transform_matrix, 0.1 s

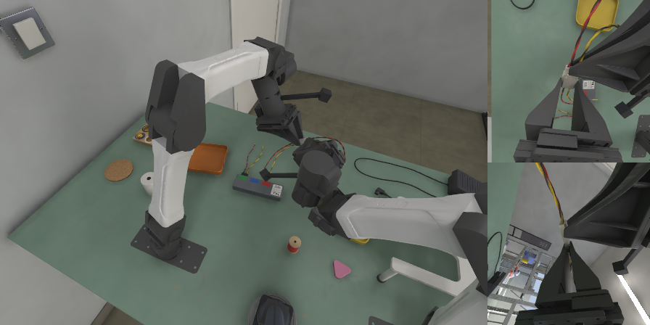R 391 37 980, 100 -2 0, 2 66 75, 5. L 400 62 970, -5 -42 -91, -99 12 0, 23. Camera -89 28 1440, 59 23 -77, 37 -93 0
right matrix: 0.013 0.015 1.000 0.391 0.748 0.664 -0.020 0.037 -0.664 0.748 -0.003 0.980; gripper: 0.005
left matrix: -0.108 -0.993 -0.051 0.400 -0.899 0.120 -0.422 0.062 0.425 0.000 -0.905 0.970; gripper: 0.023

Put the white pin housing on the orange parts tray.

right matrix: 0.004 0.012 1.000 0.391 0.743 0.669 -0.011 0.038 -0.669 0.743 -0.006 0.979; gripper: 0.000
left matrix: -0.109 -0.992 -0.056 0.400 -0.893 0.123 -0.433 0.061 0.436 0.002 -0.900 0.972; gripper: 0.013
